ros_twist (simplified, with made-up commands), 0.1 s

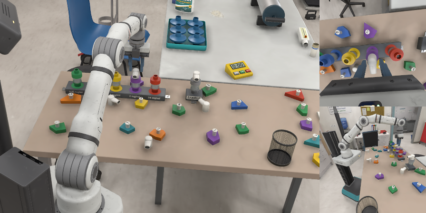R 709 228 144, 1 0 -100, 48 -88 0, 38. Base. Camera -646 -695 1109, 70 41 -58, 54 -84 5

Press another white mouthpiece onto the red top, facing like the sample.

twist: {linear: {x: 0.035, y: -0.115, z: 0.048}, angular: {x: 0.00, y: 0.01, z: -0.52}}
gripper: {position: 0.044}
cmd_vel: {linear: {x: 0.000, y: 0.000}, angular: {z: 0.00}}
